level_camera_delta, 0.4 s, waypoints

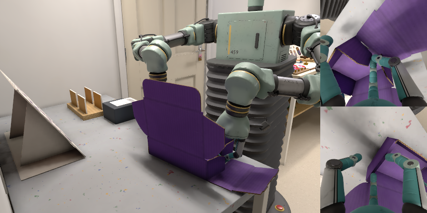R -11 330 769, 1 100 -1, 73 -2 -68, 63, tips 0 -40 147, 35 20 146, -34 19 147. L 175 375 602, -13 99 11, 51 16 -84, 57, tips 0 3 144, 84 -50 136, -8 -6 147. Base. Camera 416, -1 33 94, 100 3 0

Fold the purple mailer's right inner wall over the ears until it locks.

R531509472502499501501t500500499i500501501m499501500 L502448502500500500485t500496498i500500500m505504497 B500500500
